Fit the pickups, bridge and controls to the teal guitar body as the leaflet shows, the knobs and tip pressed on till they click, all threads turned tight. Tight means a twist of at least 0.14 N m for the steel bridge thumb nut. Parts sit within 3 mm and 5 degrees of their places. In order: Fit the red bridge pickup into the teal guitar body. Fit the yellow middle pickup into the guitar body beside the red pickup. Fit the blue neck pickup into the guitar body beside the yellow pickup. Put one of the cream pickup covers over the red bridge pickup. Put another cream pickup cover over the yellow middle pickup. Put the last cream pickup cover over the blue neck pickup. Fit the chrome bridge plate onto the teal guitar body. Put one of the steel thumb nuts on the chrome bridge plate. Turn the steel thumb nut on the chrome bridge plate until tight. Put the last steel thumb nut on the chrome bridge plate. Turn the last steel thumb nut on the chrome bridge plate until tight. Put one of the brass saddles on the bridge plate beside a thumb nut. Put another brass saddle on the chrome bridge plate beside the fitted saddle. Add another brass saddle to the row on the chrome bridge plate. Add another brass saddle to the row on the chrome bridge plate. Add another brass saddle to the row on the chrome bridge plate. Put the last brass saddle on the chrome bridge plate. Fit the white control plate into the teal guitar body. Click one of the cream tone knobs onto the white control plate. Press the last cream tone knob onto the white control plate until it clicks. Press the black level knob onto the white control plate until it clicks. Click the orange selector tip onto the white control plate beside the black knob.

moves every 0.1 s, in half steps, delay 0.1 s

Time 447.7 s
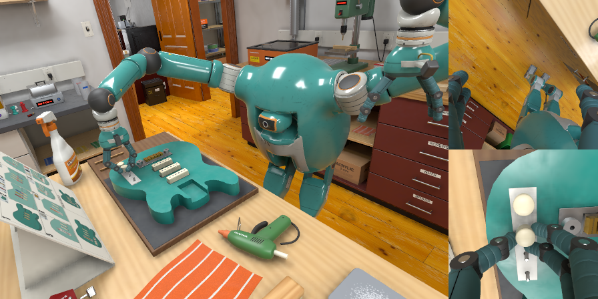C528 R406611445500600499578500562010t500486645i512517646m488508645e426541516 L591564395500600500401500514126t500575645i512426647m488426647e655536419

hold
hold
R500504500t500510496i500486494m500496498
R500506500t500511496i500485494
R500508500m500495498
R500510500t500512495i500484494m500494498
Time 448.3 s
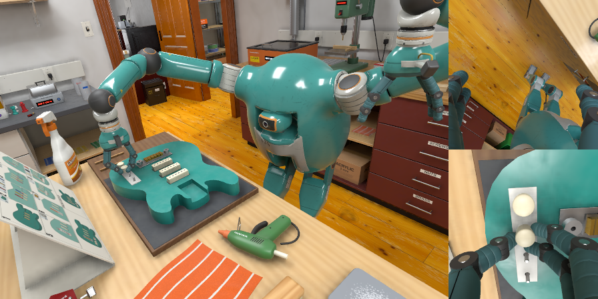C528 R406612445500600499578500562009t500486645i512517646m488507645e426542516 L591564395500600500401500514126t500575645i512426647m488426647e655536419

R500512500t500515494i500483494m500493498
R498516500t500517492i500482493m500492497
R498518502t500518492i500481493
R498522502
R498524502
R498526502t500519491i500484495m500492496
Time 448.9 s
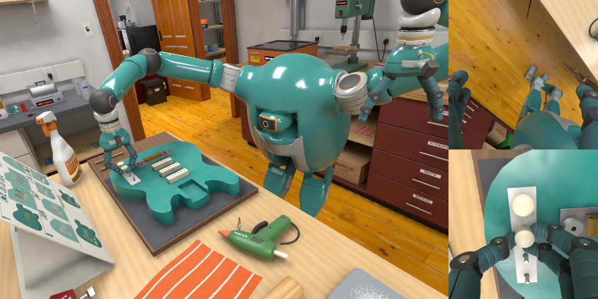C528 R406612445500600499578501562008t500486645i512516645m488506644e426542516 L591564396500600500401500514126t500575645i512426647m488426647e655536419

hold
hold
R498520502
R498512502e502494498
R498504502e502494500
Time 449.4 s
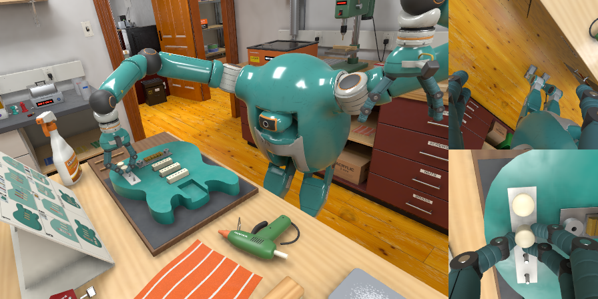C528 R406612445500600499578501562008t500486645i512516645m488506644e426542515 L591564396500600500401500514126t500575645i512426647m488426647e655536419

R498498502
R500498502
hold
R500500500t500512495i500485496m500495498
Rt500511495i500486496m500496498
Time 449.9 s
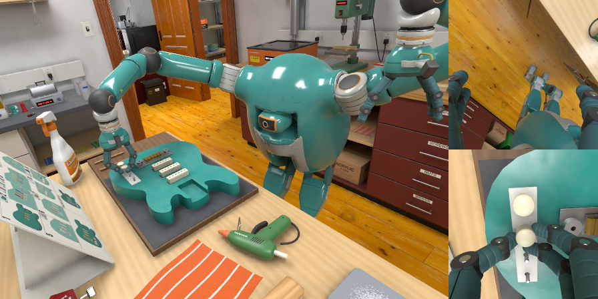C528 R406612445500600499578500562008t500487645i512517646m488506644e426541515 L591564395500600500401500514126t500575645i512426647m488426647e655536419

hold
R500498500
hold
R500498500
hold
hold
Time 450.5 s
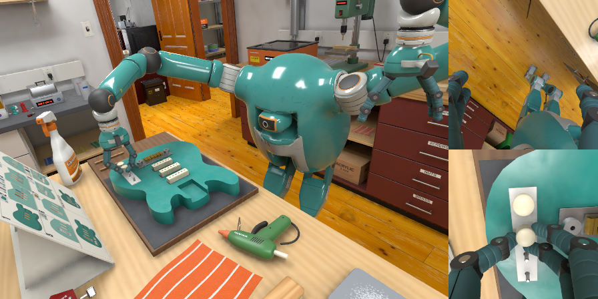C528 R406611445500600499578500562009t500486645i512517647m488507645e426541516 L591564395500600500401500514126t500575645i512426647m488426647e655536419

hold
R500492500
R500484500t500510496i500486495m500496498
R500478500t500509496
R500474500
R500478500m500497499
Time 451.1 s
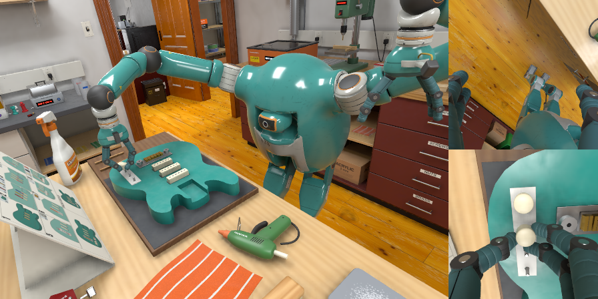C528 R406608445500600499578501562009t500486645i512517647m488507645e427540516 L591564395500600500401500514126t500575645i512426647m488426647e655536419

R500486500
R500492500
Rt500509497i500487495
hold
hold
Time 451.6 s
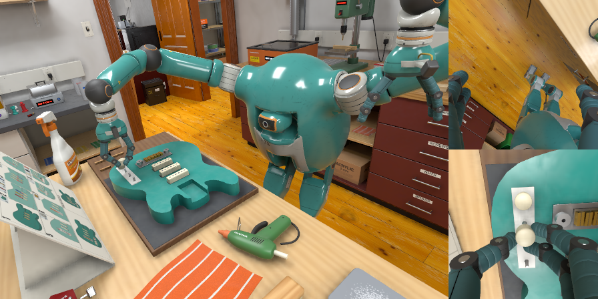C528 R406604445500600499578500562009t500486645i512517647m488507645e427539516 L591564395500600500401500514126t500575645i512426647m488426647e655536419

R500504500m500498499
R500508498
R500510498
R500510500
R500512500
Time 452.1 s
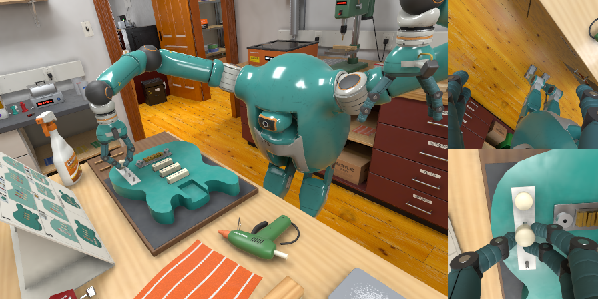C528 R406606445500600499578500562009t500486645i512517647m488507645e427539516 L591564395500600500401500514126t500575645i512426647m488426647e655536419

R500512500
R500510500
R500508500
R500508500
R500508500
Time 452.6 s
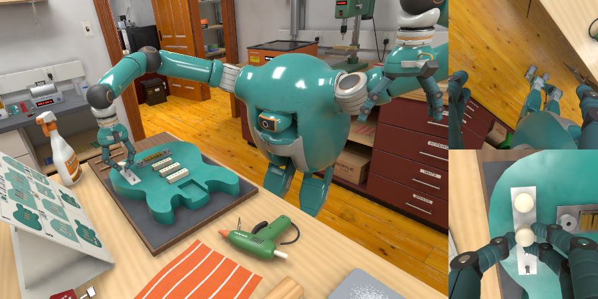C528 R406608445500600499578500562009t500486645i512517647m488507645e426540516 L591564395500600500401500514126t500575645i512426647m488426647e655536419

R500508500
R500510500t500510496i500486495
R500512500t500512495i500485494m500497499
R500514502t500513495i500484494m500496499
R500500500t500514494m500495498
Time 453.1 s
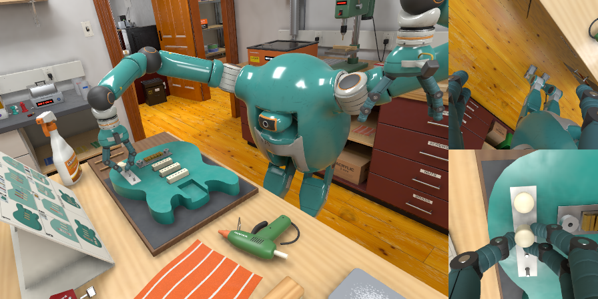C528 R406609445500600499578501562009t500485645i512516646m488507644e426541516 L591564396500600500401500514126t500575645i512426647m488426647e655536419

Rm500496498
hold
hold
hold
hold
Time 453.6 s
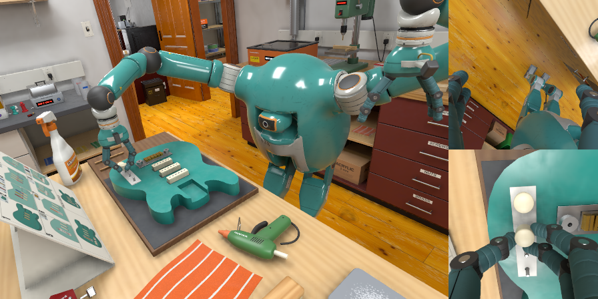C528 R406609445500600499578500562009t500486645i512516646m488506644e426541516 L591564396500600500401500514126t500575645i512426647m488426647e655536419

R500490502
R500480502
R500478500
R500482500i500483493m500497499
R500488500
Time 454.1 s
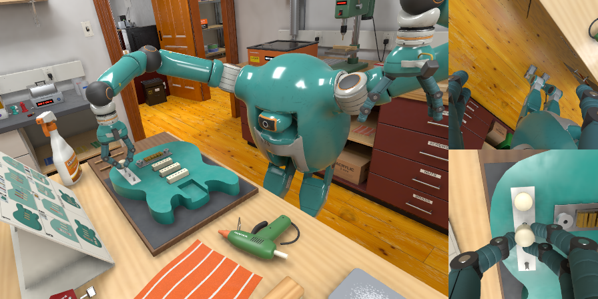C528 R406606445500600499578501562009t500486645i512516646m488506644e427540516 L591564395500600500401500514126t500575645i512426647m488426647e655536419

hold
hold
hold
R500502498502500500500
R500506498506500501500
R500510498506500503500
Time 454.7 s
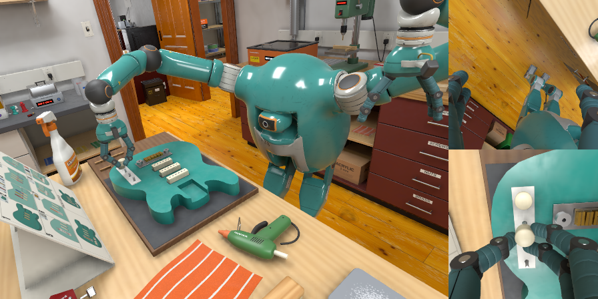C528 R406605445500600500578500562009t500486645i512516646m488506645e427539516 L591564396500600500401500514126t500575645i512426647m488426647e655536419

R502510498505500505500
R502510500
R500508500504500503500
R500508500
R500508498502500500500
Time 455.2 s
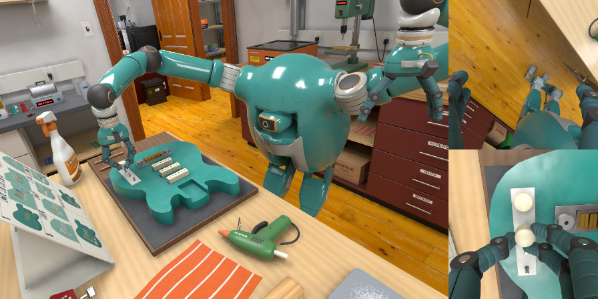C528 R406607445497600505578500562009t500486645i512516646m488506645e427540513 L591564396500600500401500514126t500575645i512426647m488426647e655536419

R500510500
R500510500
R500510500
R500510500
R500510500
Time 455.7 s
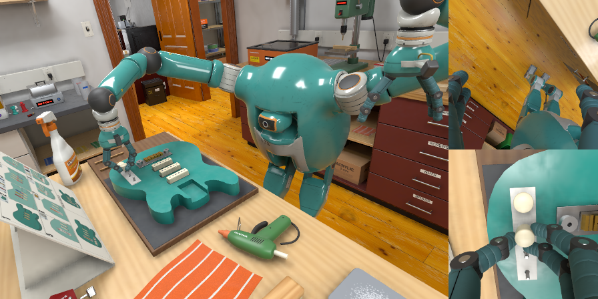C528 R406610445497600505578499562009t500486645i512516646m488506645e427541512 L591564396500600500401500514126t500575645i512426647m488426647e655536419

R500514500
hold
R500502498
hold
Ri500482492
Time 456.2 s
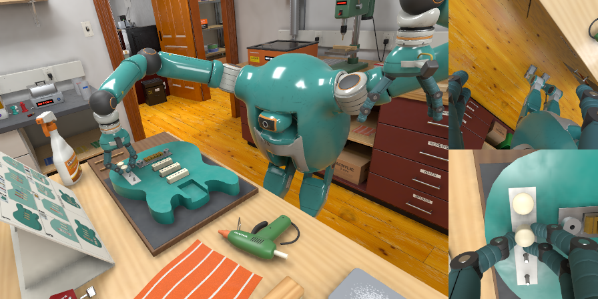C528 R406612445497600505578499562009t500486645i512516646m488506645e427541512 L591564396500600500401500514126t500575645i512426647m488426647e655536419

hold
Rt500507498i500491497m500498500
Rt500499500i500499500m500499500
Rt500498500i500501500m500501500
Rt500497500i500502500m500503500
R500500500t500497500i500503500m500505500
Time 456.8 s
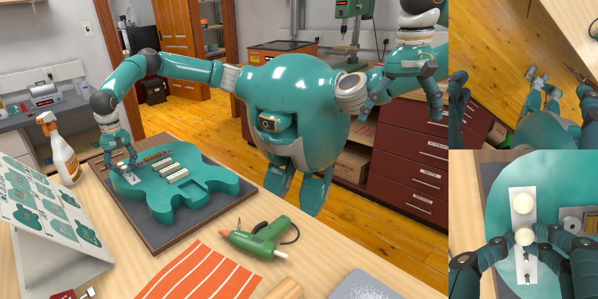C528 R406612445497600505578499562012t500484645i512518647m488507645e427541512 L591564395500600500401500514126t500575645i512426647m488426647e655536419

Rt500494500i500506500m500512501
Rt500494500i500507500m500512501
Ri500503500m500510501
Ri500499500m500506501
hold
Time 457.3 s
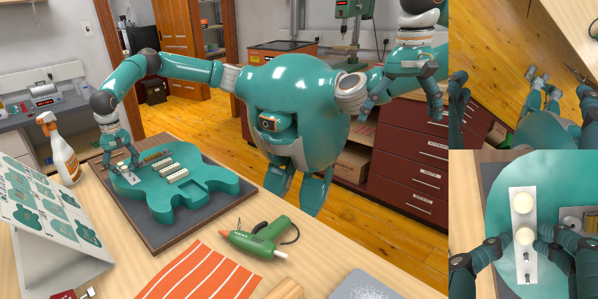C528 R406612445497600505578499562028t500477646i512525647m488520646e427541512 L591564395500600500401500514126t500575645i512426647m488426647e655536419

R500496500
R500486500498500500500m500501500
R500476500496500499500t500501500m500499500
R500470502496500497500t500505498i500496499m500496499
R505474509495500495500t500503500i500497500m500497500
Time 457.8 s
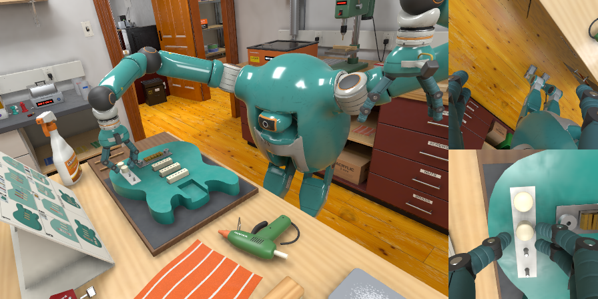C528 R406608445497600503578500562028t500477645i512522647m488521646e427540513 L591564395500600500401500514126t500575645i512426647m488426647e655536419

R513486518495500495500t500504499i500496499m500497499
R517498521494500497500t500509497i500493498m500494498
R511506516t500501500i500499500m500499500
R507508509t500505499i500496499m500496499
R504510503t500498502i500501501m500502501
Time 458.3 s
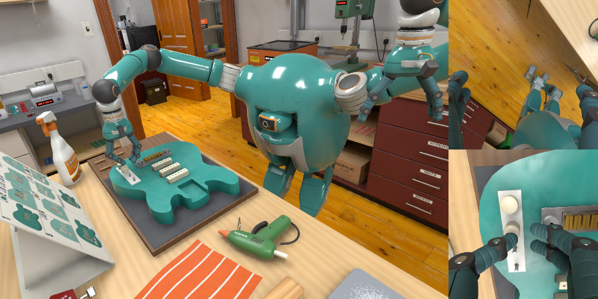C528 R409606449500600499578501562016t500484644i512517645m488516645e426539520 L591564396500600500401500514126t500575645i512426647m488426647e655536419

R500512500t500504499i500496499m500497499
R500510500t500496501i500502501m500502501
R500514500t500494502m500502501
R500516502t500492503
R500518502t500492504
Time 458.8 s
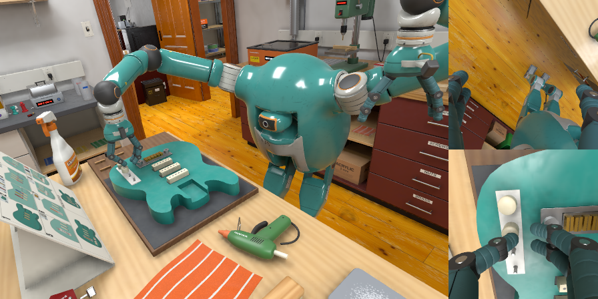C528 R410607449500600499578501562014t500486643i512517646m488517646e426540521 L591564396500600499401500514126t500575645i512426647m488426647e655536419

Rt500491504
R498514500t500490504
R498506500t500489504
R498502500t500489504
R498498500t500488504e503494496
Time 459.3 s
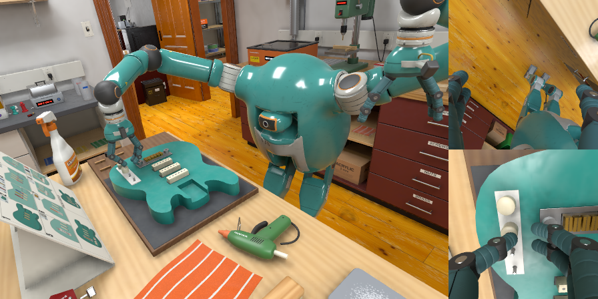C528 R410607449500600499578501562017t500484644i512518646m488518646e426540521 L591564396500600500401500514126t500575645i512426647m488426647e655536419

R498496500t500490504e503494496
Re502496498
Rt500504499
Rt500507497
Rt500507497
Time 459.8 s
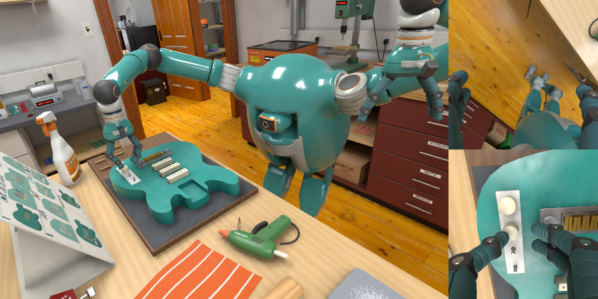C528 R409606449500600499578500562026t500475648i512518646m488518646e426539521 L591564395500600500401500514126t500575645i512426647m488426647e655536419

R495500495t500499498i500505500m500505500
R488500490
R484504487t500497500
R484512487
R487520492
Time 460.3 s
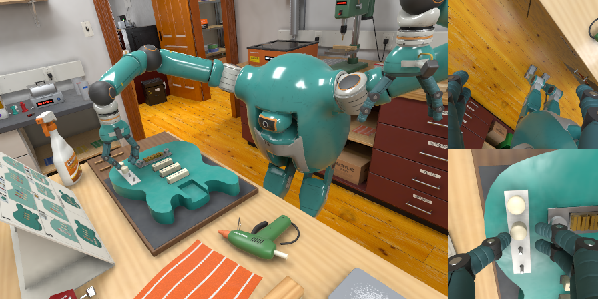C528 R407607447500600499578500562029t500476645i512522646m488522646e426539518 L591564395500600500401500514126t500575645i512426647m488426647e655536419

R494520497
R500516500
hold
R500502500
hold
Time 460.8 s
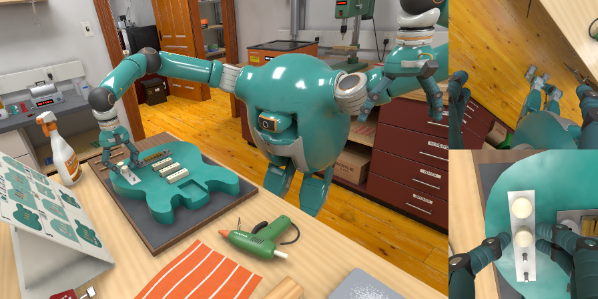C528 R406611446500600499578500562029t500476645i512522646m488523646e426541517 L591564395500600500401500514126t500575645i512426647m488426647e655536419

Rt500505500i500496500m500496500
hold
Rt500505500i500496500m500496500
Rt500505500i500496500m500496500
Rt500505500i500496500m500496500
Rt500499500i500496500m500496500
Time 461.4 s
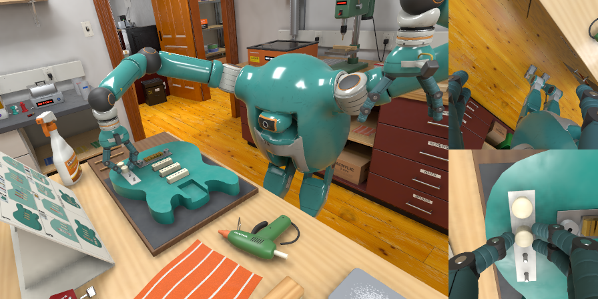C528 R406611446500600499578500562019t500482646i512518646m488518646e426541517 L591564395500600500401500514126t500575645i512426647m488426647e655536419

R500500500500498498500t500499499i500496500m500496500
Ri500501500m500496500
Rt500501500i500499500m500501500
Rt500507498i500496498m500497498
Rt500511496i500492497m500493497
Rt500509497
Rt500509497i500492498m500493498
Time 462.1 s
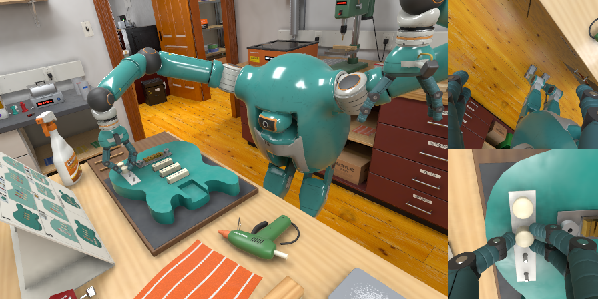C528 R406611446501600499578500563014t500483645i512515646m488514646e426542516 L591564395500600500401500514126t500575645i512426647m488426647e655536419

Rt500509497m500493498
hold
R500496500t500510496i500492497m500492497
Rt500511496i500491497
hold
Rt500513495i500490496m500491497
Rt500514494i500489495m500489496
hold
Ri500489496
hold
Rt500507497i500494498m500495498
Rt500499500i500499500m500499500
Rt500498500i500501500m500502500
Rt500498500i500503500m500503500
Rt500497500i500504500m500504500
hold
Rt500499500m500503500
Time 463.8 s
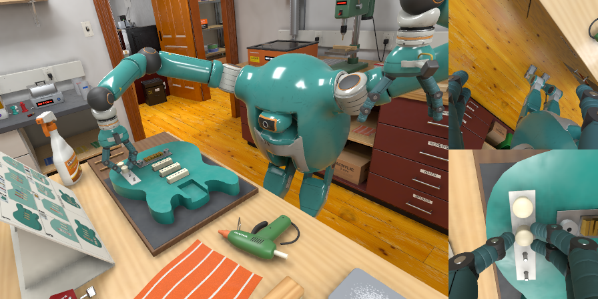C528 R406610446501600499578500563019t500481645i512517647m488517646e426541517 L591564395500600500401500514126t500575645i512426647m488426647e655536419

Rt500499500i500502500
R500494500m500502500
R500482500
R492474511
R478472533
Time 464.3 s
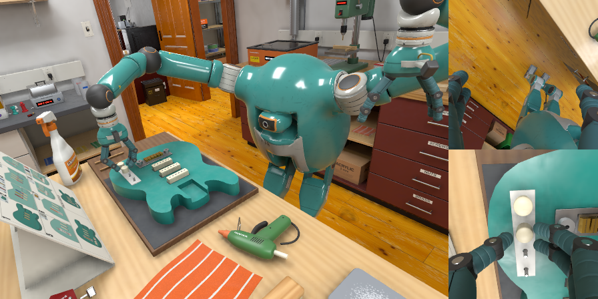C528 R405607446501600499578500563025t500479645i512520647m488520647e426541517 L591564395500600500401500514126t500575645i512426647m488426647e655536419

R460476558t500498500i500502500m500502500
R444484578
R436492586e497502562
R436498590
R435500592
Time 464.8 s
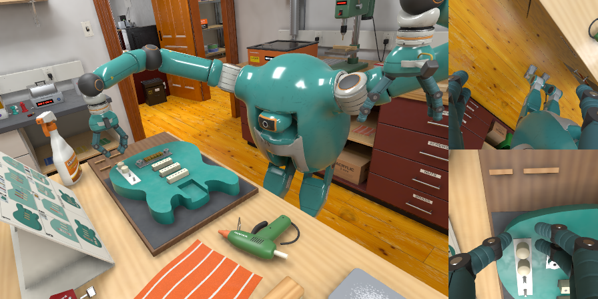C528 R392603465501600499578500563028t500477645i512522647m488522647e425541529 L591564396500600500401500514126t500575645i512426647m488426647e655536419

R435502592
R434500590
R436504590
R441512581502498502500
R449526570
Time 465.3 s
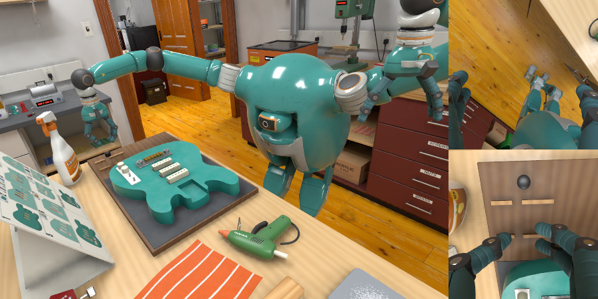C528 R374604490501600499578500563028t500477645i512522647m488522647e425544543 L591564395500600500401500514126t500575645i512426647m488426647e655536419

R463536552
R476542534e497508504
R487538518
R495528505
R500518502
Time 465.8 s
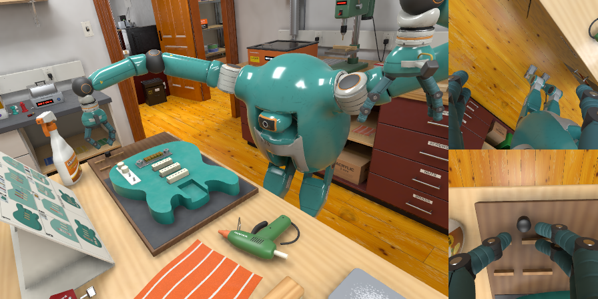C528 R366614500500600500577500564028t500477645i512522647m488522647e424547545 L591564395500600500401500514126t500575645i512426647m488426647e655536419

hold
hold
hold
R500508498
R498518500
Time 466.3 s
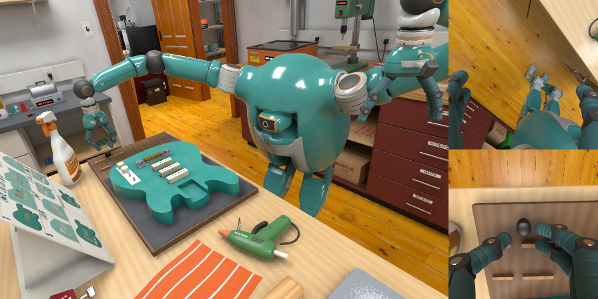C528 R366615500499600500577501564028t500477645i512522647m488522647e424548546 L591564395500600500401500514126t500575645i512426647m488426647e655536419

R498528500
R500532500500498498500
R500526500
R500516500
hold
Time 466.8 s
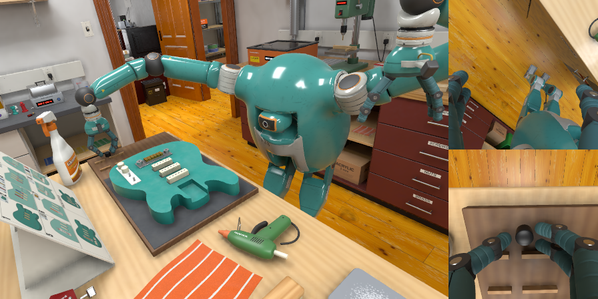C528 R366622500500600500577500564028t500477645i512522647m488522647e423550544 L591564395500600500401500514126t500575645i512426647m488426647e655536419

R500502500
hold
Rt500505500i500494500m500495500
hold
Rm500495500
Rt500504500i500494500m500495500
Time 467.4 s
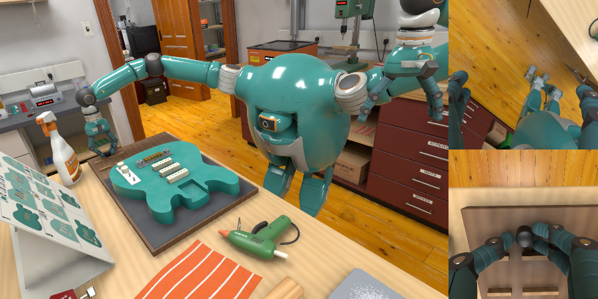C528 R366623500500600500577500564020t500481645i512518647m488518647e423550544 L591564395500600500401500514126t500575645i512426647m488426647e655536419

Rt500504500i500494500m500495500
Rt500499500i500494500m500495500
Rt500503499i500497499m500498499
Rt500510496i500493496m500494497
Rt500517493i500490495m500491496
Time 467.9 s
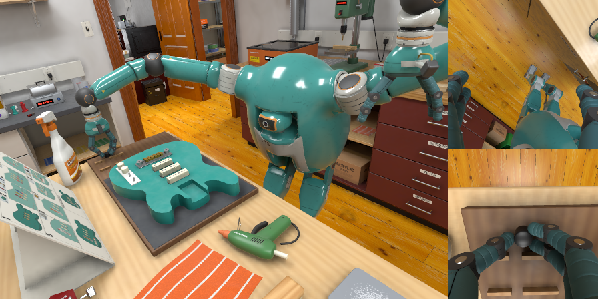C528 R366623500500600500577500564016t500481646i512514647m488515647e423550544 L591564395500600500401500514126t500575645i512426647m488426647e655536419

Rt500517493i500489495m500489496
Ri500488495
Rm500489496
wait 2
R500496500
R500488500
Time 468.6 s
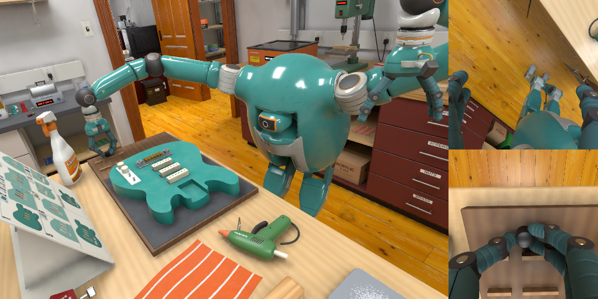C528 R366623500500600500577500564013t500484645i512514646m488514646e423550544 L591564395500600500401500514126t500575645i512426647m488426647e655536419

R500472500
R503456496
R511436486
R522424469500498500500
R540432442500492500500
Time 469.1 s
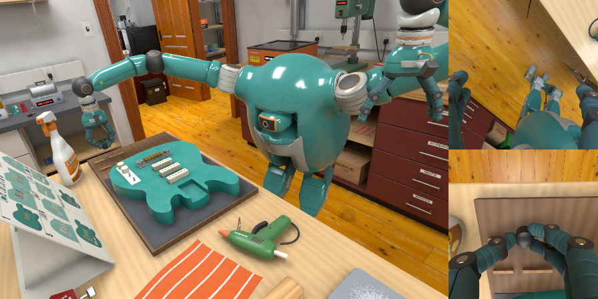C528 R367611498500600499576500564013t500484645i512514646m488514646e424548545 L591564396500600500401500514126t500575645i512426647m488426647e655536419

R559452419500490500500e502474474
R567474406500488500500e502476466
R570488402500488500500e499482457
R572496401500488500500
R572496401498488498500
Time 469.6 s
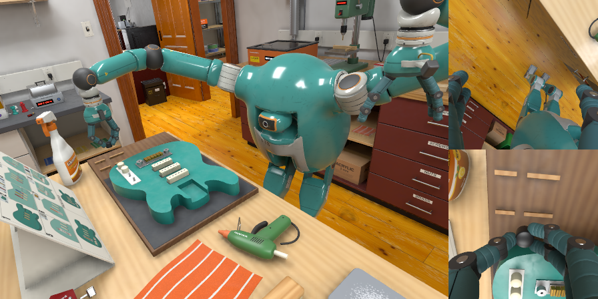C528 R385601475500600500569500572013t500484645i512514646m488514646e425542538 L591564395500600500401500514126t500575645i512426647m488426647e655536419

R572496403498488498500
R570498402500488500500
R567500408500488500500e510488433
R559502419498490500500e513486439
R548504433498494500500
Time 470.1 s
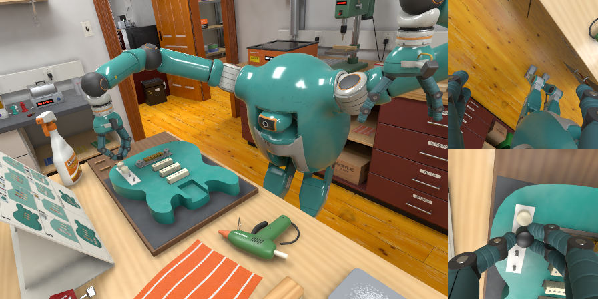C528 R404601449500600500561500579013t500484645i512514646m488514646e426539521 L591564395500600500401500514126t500575645i512426647m488426647e655536419

R537508450
R524514468
R511514484
R505510495
hold
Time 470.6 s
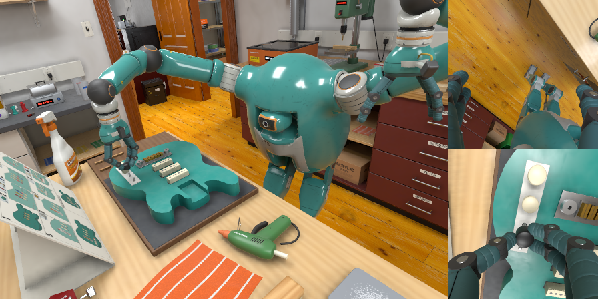C528 R411603439500600499560500580013t500484645i512514646m488514646e428539511 L591564395500600500401500514126t500575645i512426647m488426647e655536419

R500500500
hold
hold
R500504500
R500508502
R500510502
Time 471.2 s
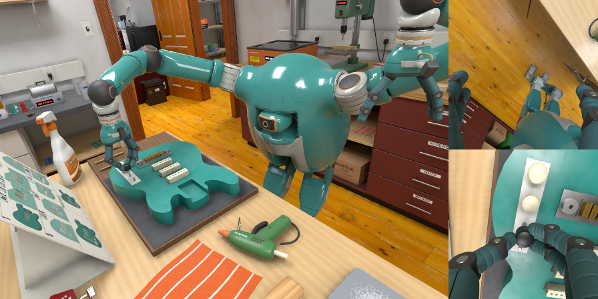C528 R411604439500600499560500580013t500484645i512514646m488514646e428539511 L591564395500600500401500514126t500575645i512426647m488426647e655536419

R498510500
R500510500
R500510500
R500510500
R500508500
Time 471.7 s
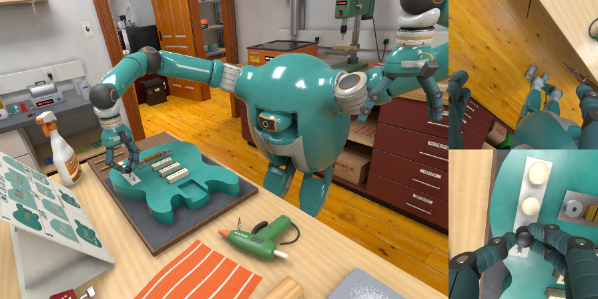C528 R411607439500600499560500580013t500484645i512514646m488514646e428540511 L591564395500600500401500514126t500575645i512426647m488426647e655536419

R500506500
R500506500
R500508500
R500510500
R500510500
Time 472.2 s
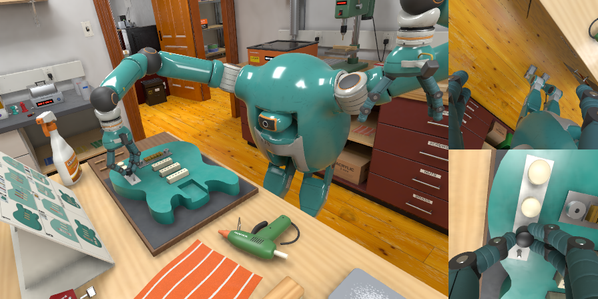C528 R411609439500600499560500580013t500484645i512513646m488514646e427541511 L591564395500600500401500514126t500575645i512426647m488426647e655536419

R500506500
R498504500
hold
hold
hold
R500502500t500518492i500486494m500486494
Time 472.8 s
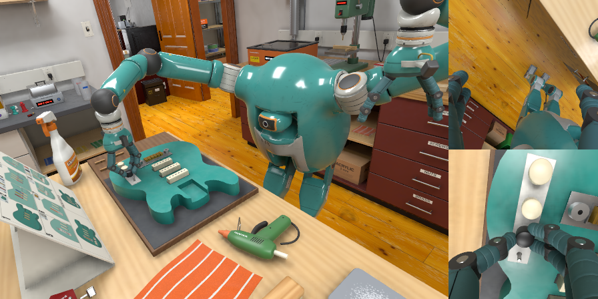C528 R411610439501600499560500580013t500484645i512514646m488514646e427541511 L591564395500600500401500514126t500575645i512426647m488426647e655536419

R500506500i500485494m500485494
R500508500
R500510500500498498500
R500514500
R500516500500500500500
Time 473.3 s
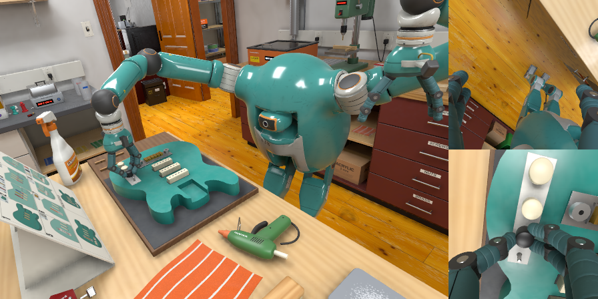C528 R411611439501600499559500581012t500484645i512513646m488514646e427542511 L591564396500600499401500514126t500575645i512426647m488426647e655536419

R500518500
R500518500
R500516500
hold
R500508500
